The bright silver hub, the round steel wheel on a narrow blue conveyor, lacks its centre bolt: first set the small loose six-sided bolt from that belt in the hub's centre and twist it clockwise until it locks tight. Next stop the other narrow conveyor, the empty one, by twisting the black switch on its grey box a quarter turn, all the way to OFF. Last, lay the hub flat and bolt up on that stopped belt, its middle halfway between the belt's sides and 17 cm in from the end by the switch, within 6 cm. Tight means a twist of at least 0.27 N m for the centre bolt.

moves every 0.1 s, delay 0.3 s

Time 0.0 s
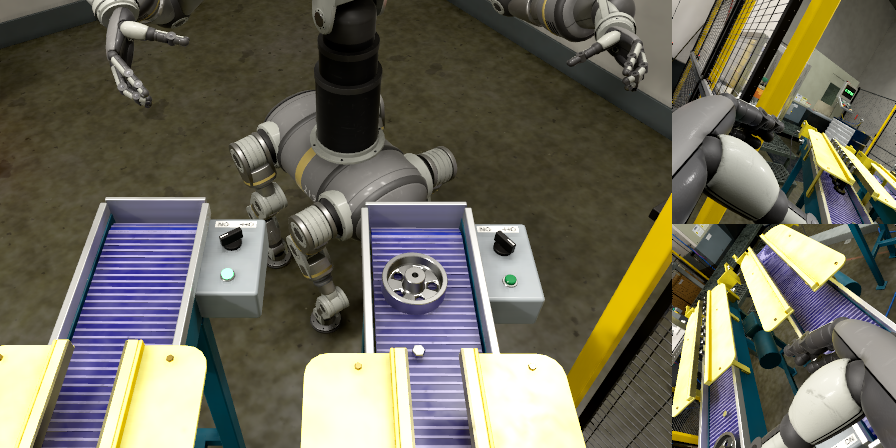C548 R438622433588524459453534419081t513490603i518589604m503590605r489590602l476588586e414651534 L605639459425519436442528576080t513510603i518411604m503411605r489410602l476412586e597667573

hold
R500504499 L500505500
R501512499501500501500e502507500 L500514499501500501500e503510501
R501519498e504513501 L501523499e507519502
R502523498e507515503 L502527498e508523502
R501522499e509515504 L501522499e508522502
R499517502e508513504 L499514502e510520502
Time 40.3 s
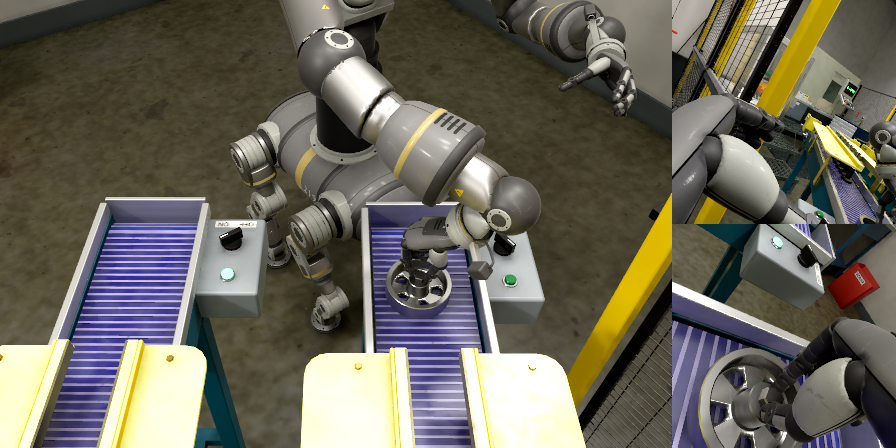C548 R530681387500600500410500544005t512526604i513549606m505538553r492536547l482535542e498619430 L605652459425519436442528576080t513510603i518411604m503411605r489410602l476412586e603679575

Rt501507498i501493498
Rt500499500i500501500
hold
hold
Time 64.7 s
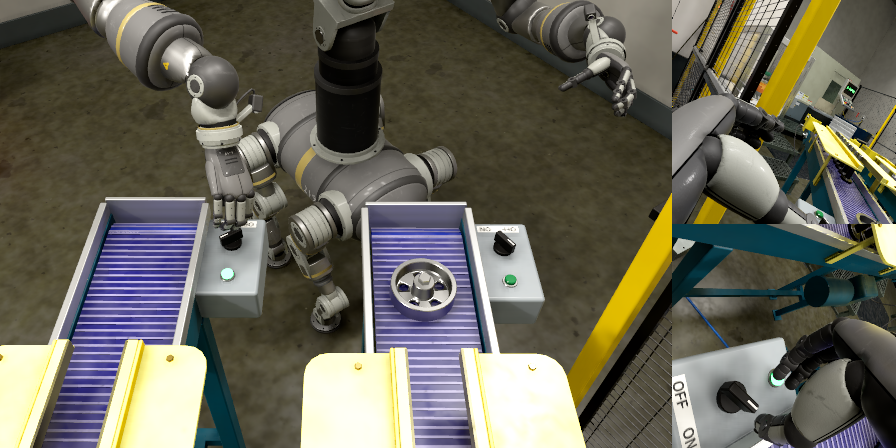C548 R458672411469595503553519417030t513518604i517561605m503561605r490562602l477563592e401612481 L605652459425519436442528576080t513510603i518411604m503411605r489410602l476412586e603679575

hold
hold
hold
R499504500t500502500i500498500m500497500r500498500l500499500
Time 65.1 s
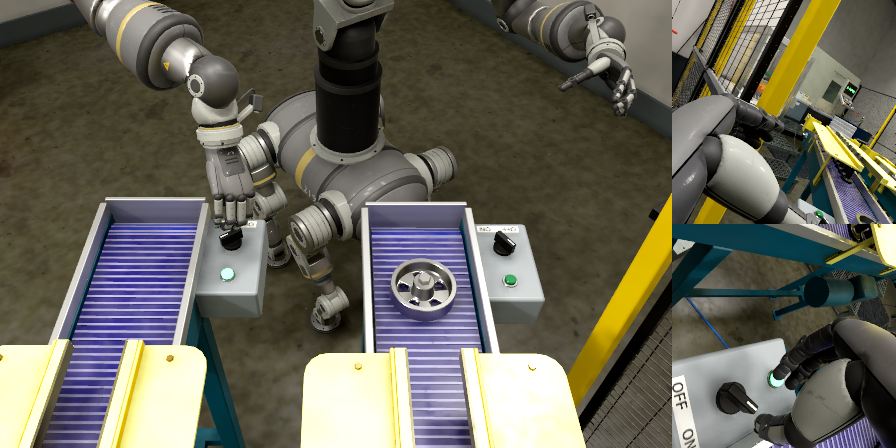C548 R458672411469595503553519417030t513518604i517561605m503561605r490562602l477563592e401612480 L605652459425519436442528576080t513510603i518411604m503411605r489410602l476412586e603679575

R499510501t500505500m500499500l500498500
R499519501499500500500t500501500i500499500m500499500r500499500l500500499
R499524500t500504500i500498500m500499500r500499500l500499500
R499523500t500499500i500499500
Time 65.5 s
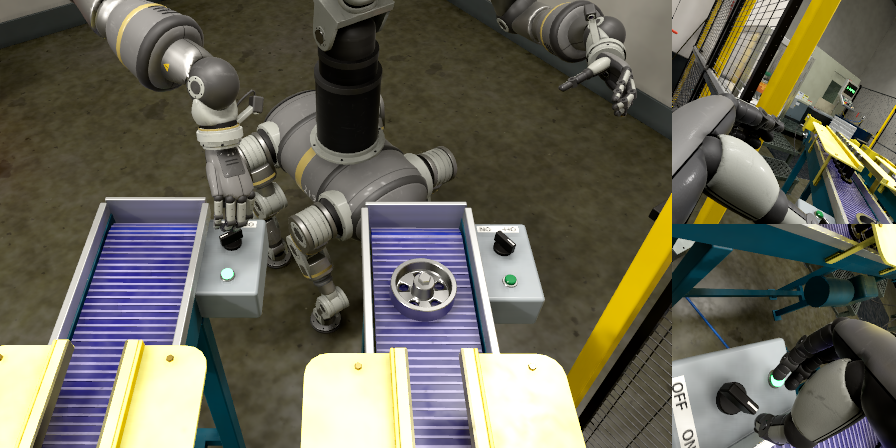C548 R458674411469595503553519417027t513520604i517559605m503560605r490560602l477562592e401612480 L605652459425519436442528576080t513510603i518411604m503411605r489410602l476412586e603679575

R499519500
R500513501
R500507501
R500503500
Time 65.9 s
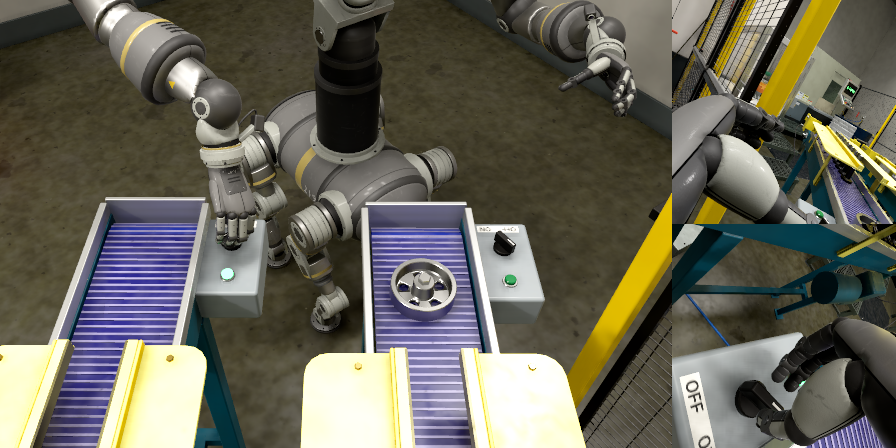C548 R457684411469595502553519417025t513521604i517558605m503559605r490559602l476561592e402611478 L605652459425519436442528576080t513510603i518411604m503411605r489410602l476412586e603679575

hold
hold
hold
hold
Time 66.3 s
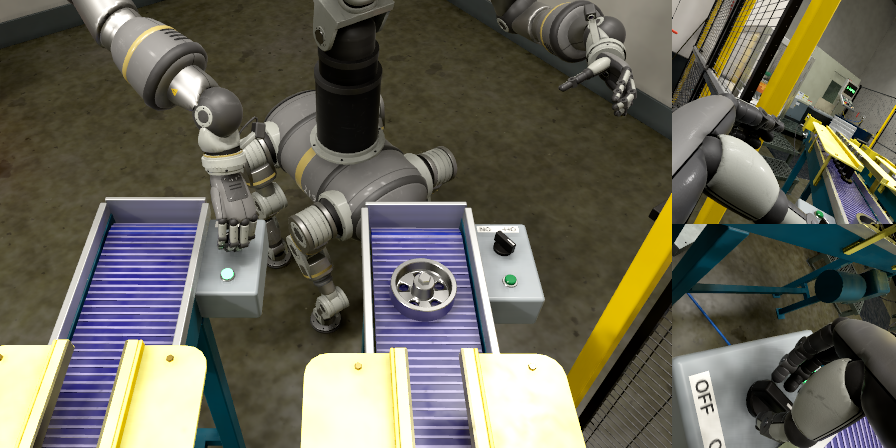C548 R457686411469595502553519417026t513520604i517558605m503559605r490559602l476561592e403611477 L605652459425519436442528576080t513510603i518411604m503411605r489410602l476412586e603679575

R499500500
hold
hold
hold
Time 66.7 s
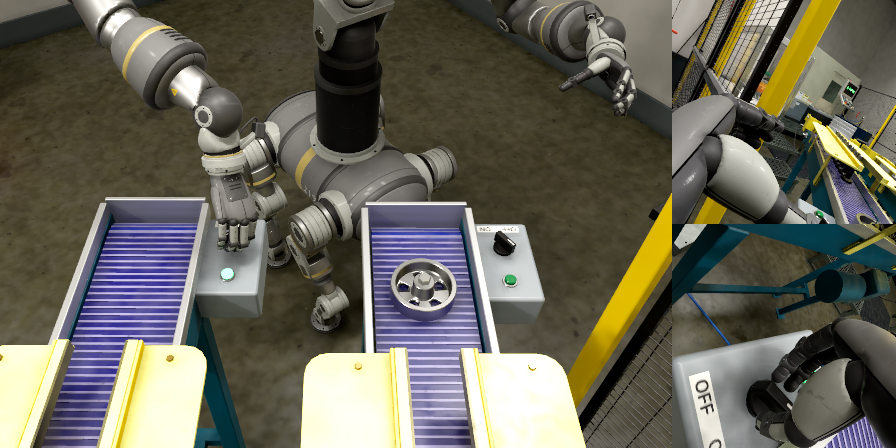C548 R457686411469595502553519417026t513520604i517558605m503559605r490559602l476561592e403611477 L605652459425519436442528576080t513510603i518411604m503411605r489410602l476412586e603679575

Rt500503500i500497500m500497500r500497500l500497500
Rt500505500i500495500m500495500r500495500l500495500
Ri500495500m500495500r500495500
Rt500504500i500495500m500495500r500495500l501494500
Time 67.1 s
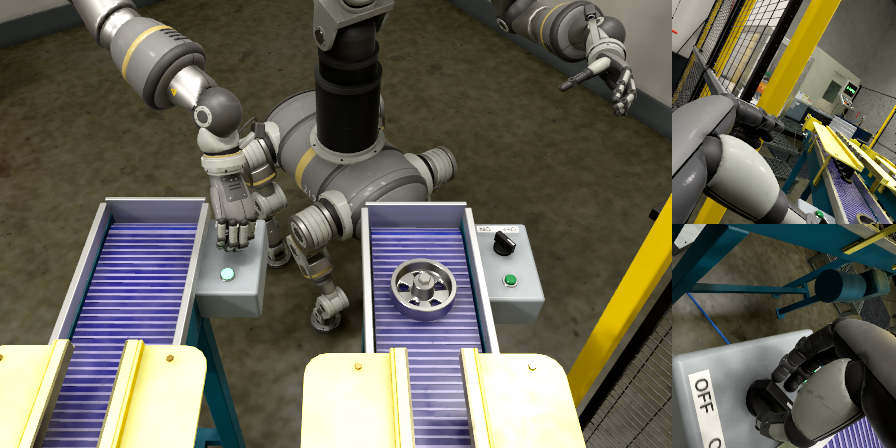C548 R457686411469595502553519417025t513521604i517558605m503558605r490559602l476560592e402611477 L605652459425519436442528576080t513510603i518411604m503411605r489410602l476412586e603679575

Rt500504500i500495500m500495500r500495500l501494500
Rt500504500i500495500m500495500r500495500l500494500
Rt500504500i500495500m500495500r500495500l500494500
Rt500505500i500499500m500499500r500495500l500494500
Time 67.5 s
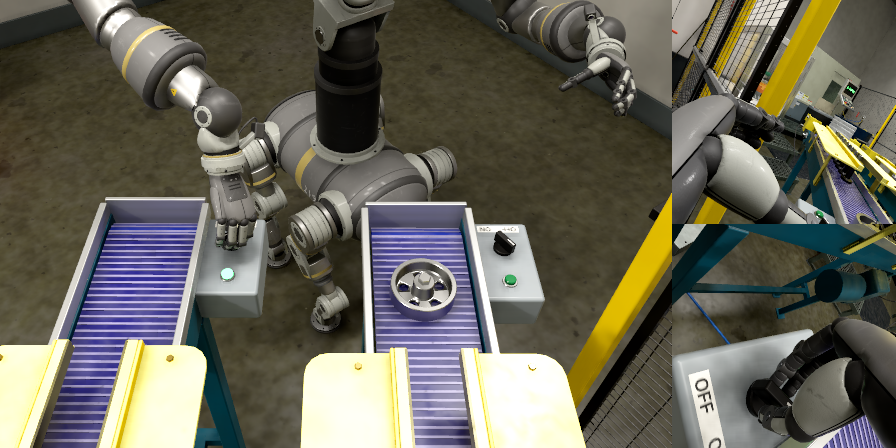C548 R457686411469595502553519417013t513526605i517551605m503552605r490552602l477553592e402611477 L605652459425519436442528576080t513510603i518411604m503411605r489410602l476412586e603679575

Rt500502500i500498500m500499500r500495500l500495500
Rt501508497i500494498m500497498r500498499
Rt502516493i500489496m500494497r500496498
Rt502522490i499486494m501493496r500495498
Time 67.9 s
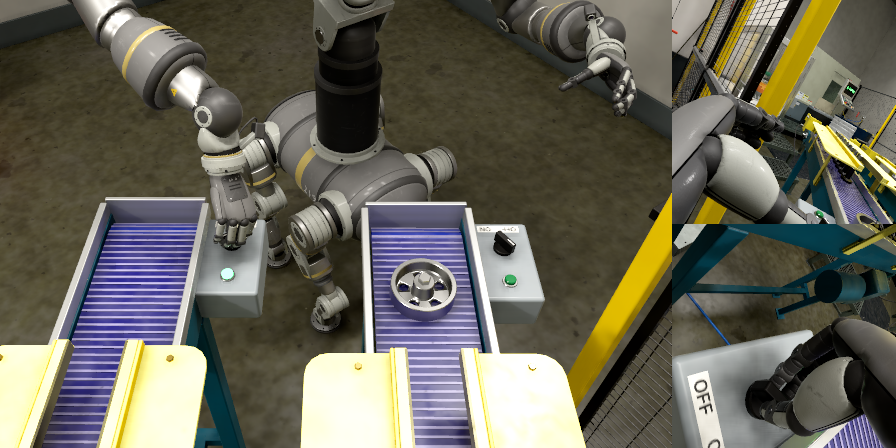C548 R457685411469595502553518417008t513529605i517550606m503550606r490548603l477547592e402611477 L605652459425519436442528576080t513510603i518411604m503411605r489410602l476412586e603679575

Rt502521491m501493497r501496498
R499500501500498500500l500499499
R499500501500494500500
R499500501500490500500r500497499e498502505
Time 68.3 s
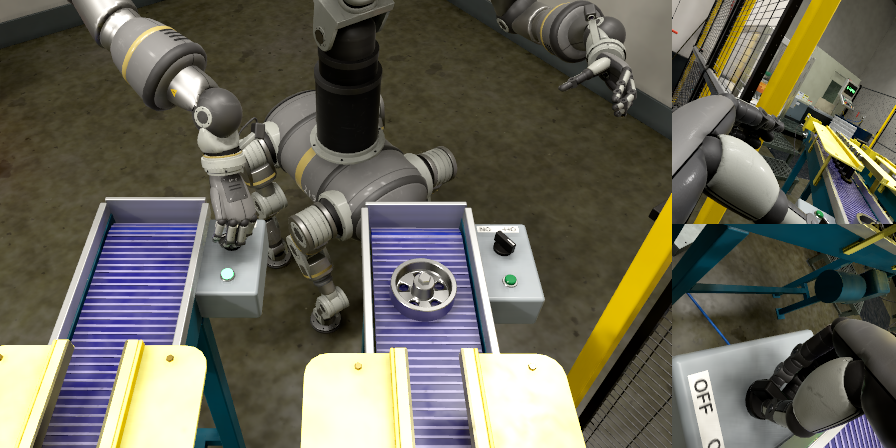C548 R457686411469595502553518417005t513530604i518548606m504548605r489547603l477545592e402611477 L605652459425519436442528576080t513510603i518411604m503411605r489410602l476412586e603679575

R499500501500486500500
R500500502500483500500
R500500502500482501500
R500500502501482501500
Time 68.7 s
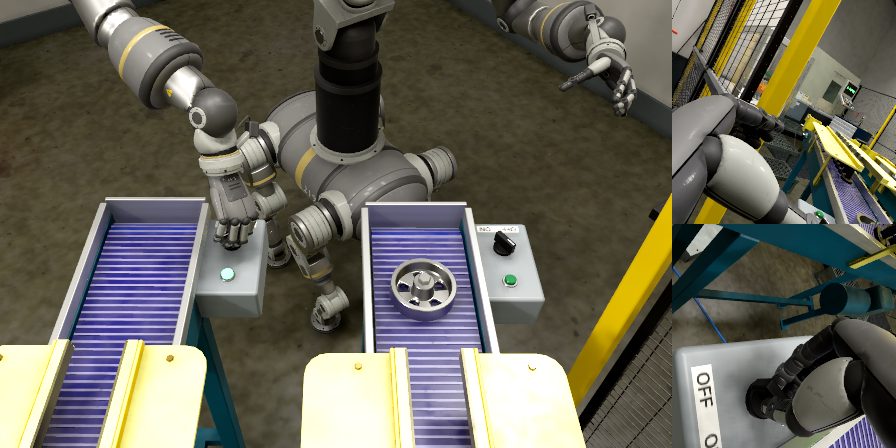C548 R457686411470595498562518424005t514531604i517549606m504548605r490546602l477544591e402611479 L605652459426519436442528576080t513510603i518411604m503411605r489410602l476412586e603679575

R500500502501481500500t499519492i500484494m500496498r500499500
R500500502500481500500
R499500502500481500500e499502503
R499500502500481500500
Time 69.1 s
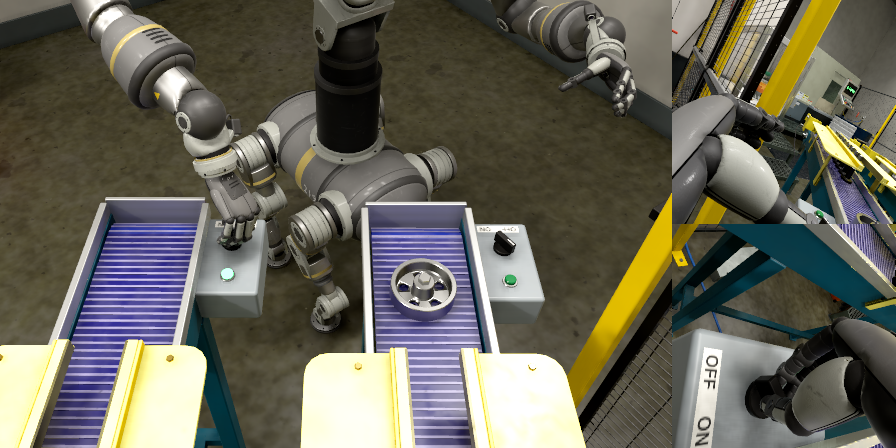C548 R457686411471595489582519446004t515532604i516551606m504547605r490544601l476544591e401610480 L605652459425519436442528576080t513510603i518411604m503411605r489410602l476412586e603679575

R500500502500481500500
R499501502501481500500t497518492i500483493r500499500
R499500501501481500500
R499500501500481500500
